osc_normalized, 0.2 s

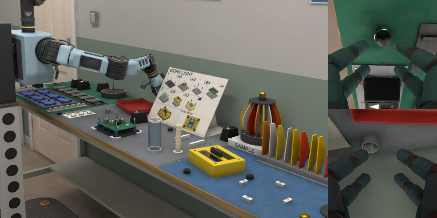R 651 -288 74, 45 -9 -89, 19 98 0, 34, tips 19 -25 131, 19 25 131, -19 25 131, -19 -25 131. L 441 604 60, 0 0 -100, 3 -100 0, 33, tips 19 25 131, 19 -25 131, -19 -25 131, -19 25 131. Base. Camera -765 -1985 604, 62 74 -26, 77 -64 2

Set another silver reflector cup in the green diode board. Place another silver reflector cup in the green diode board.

[0.056, -0.056, -0.030, 0.000, 0.000, 0.000, 0.39, 0.000, 0.000, 0.000, 0.000, 0.000, 0.000, 0.000, 0.000, 0.000, 0.000, 0.000, 0.000, 0.000, 0.000, 0.000, 0.000, 0.000, 0.000, 0.40, 0.000, 0.000, 0.000, 0.000, 0.000, 0.000, 0.000, 0.000, 0.000, 0.000, 0.000, 0.000, 0.000, 0.000, 0.000]
